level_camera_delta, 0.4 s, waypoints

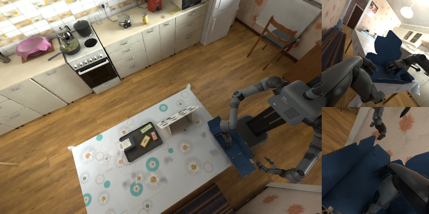R 529 1387 302, -5 100 -4, 43 -1 -90, 96, tips 17 -13 122, 29 106 123, 6 107 124, -18 107 121. L 786 1325 111, -38 30 87, 91 0 40, 62, tips 17 -8 124, 27 -86 125, 6 -86 125, -16 -87 121. Base. Camera 1403, -6 89 44, 100 7 0

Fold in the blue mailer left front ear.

R498511500505502501500t500501500i500499500m500501501r500500500 L520520550502501500501t500500500i500500500m500499500r500500500 B500500500
